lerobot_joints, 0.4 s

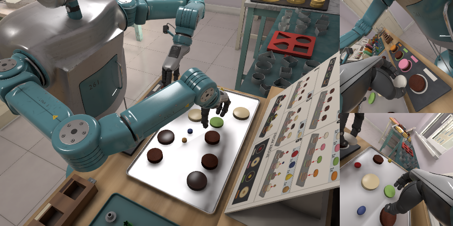R joints 102 18 -82 83 93 -60 -12, 577 31 853, -1 0 -100, 27 96 -1, 56, tips 15 11 125, 21 82 125, 4 82 125. L joints 88 57 -64 135 98 -68 -13, 389 120 868, 1 0 -100, -3 100 0, 36, tips 15 -21 124, 21 -72 125, 4 -73 125. Torso joints 147. Base. Camera 740 -489 1403, -37 61 -70, 88 47 -6
{"right_j1.pos": 101.9, "right_j2.pos": 18.3, "right_j3.pos": -81.9, "right_j4.pos": 82.6, "right_j5.pos": 92.5, "right_j6.pos": -60.0, "right_j7.pos": -12.3, "right_grip.pos": 59, "right_thumb_x.pos": 14.9, "right_thumb_y.pos": 11.0, "right_thumb_z.pos": 124.8, "right_index_x.pos": 21.1, "right_index_y.pos": 82.3, "right_index_z.pos": 125.1, "right_middle_x.pos": 4.4, "right_middle_y.pos": 82.1, "right_middle_z.pos": 125.3, "left_j1.pos": 87.8, "left_j2.pos": 56.8, "left_j3.pos": -64.0, "left_j4.pos": 134.6, "left_j5.pos": 97.5, "left_j6.pos": -67.9, "left_j7.pos": -13.3, "left_grip.pos": 38, "left_thumb_x.pos": 15.3, "left_thumb_y.pos": -20.9, "left_thumb_z.pos": 123.8, "left_index_x.pos": 21.0, "left_index_y.pos": -72.1, "left_index_z.pos": 125.0, "left_middle_x.pos": 4.0, "left_middle_y.pos": -72.6, "left_middle_z.pos": 124.7, "t1.pos": 147.3, "forward.pos": 0.0, "left.pos": 0.0, "turn_left.pos": 0.0}

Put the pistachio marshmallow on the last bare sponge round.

{"right_j1.pos": 101.4, "right_j2.pos": 13.8, "right_j3.pos": -82.0, "right_j4.pos": 78.4, "right_j5.pos": 91.4, "right_j6.pos": -59.2, "right_j7.pos": -12.6, "right_grip.pos": 59, "right_thumb_x.pos": 14.9, "right_thumb_y.pos": 11.1, "right_thumb_z.pos": 124.8, "right_index_x.pos": 21.1, "right_index_y.pos": 82.3, "right_index_z.pos": 125.1, "right_middle_x.pos": 4.5, "right_middle_y.pos": 82.2, "right_middle_z.pos": 125.3, "left_j1.pos": 85.7, "left_j2.pos": 61.6, "left_j3.pos": -62.8, "left_j4.pos": 140.9, "left_j5.pos": 99.2, "left_j6.pos": -66.6, "left_j7.pos": -13.8, "left_grip.pos": 23, "left_thumb_x.pos": 15.4, "left_thumb_y.pos": -25.3, "left_thumb_z.pos": 123.5, "left_index_x.pos": 21.0, "left_index_y.pos": -69.3, "left_index_z.pos": 124.6, "left_middle_x.pos": 4.0, "left_middle_y.pos": -71.0, "left_middle_z.pos": 124.3, "t1.pos": 147.3, "forward.pos": -0.2, "left.pos": 0.0, "turn_left.pos": 0.0}
